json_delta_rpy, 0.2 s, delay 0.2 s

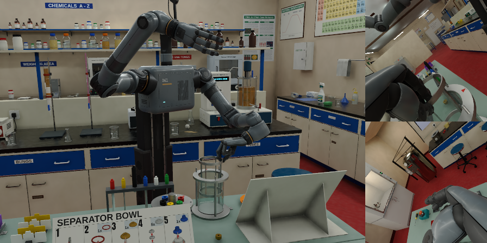R 646 -205 794, 35 91 -23, 84 -42 -35, 96, tips 17 -13 122, 29 106 123, 6 107 125, -18 107 121. L 460 21 259, -20 -36 -91, 47 78 -41, 0, tips 17 -39 122, 24 -54 125, 6 -54 124, -14 -43 56. Base. Camera 1495 -996 730, -78 59 -20, 61 79 -2

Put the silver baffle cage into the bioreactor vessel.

{"left": {"position": {"x": 0.2, "y": 0.2, "z": -19.6}}}
